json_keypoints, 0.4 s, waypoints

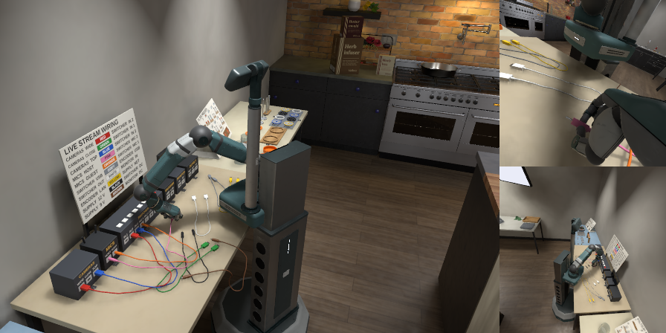R 256 375 890, 28 -24 -93, -77 -63 -7, 0, tips 18 35 106, 19 56 108, 6 44 63. Base. Camera -1104 1235 2043, 62 -62 -48, -70 -72 3
{"arm": {"points": [222.9, 404.4, 1001.6, 263.8, 381.8, 890.7, 248.2, 369.1, 889.3], "thumb": [17.6, 34.6, 105.9], "index": [18.9, 55.6, 107.7], "middle": [6.1, 43.9, 63.0]}, "base": [0.0, 0.0, 0.000]}

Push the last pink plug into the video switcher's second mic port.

{"arm": {"points": [204.6, 437.4, 1003.1, 265.3, 382.5, 914.7, 247.3, 379.0, 906.8], "thumb": [19.6, 45.6, 100.0], "index": [21.6, 44.5, 101.1], "middle": [6.1, 45.0, 62.1]}}
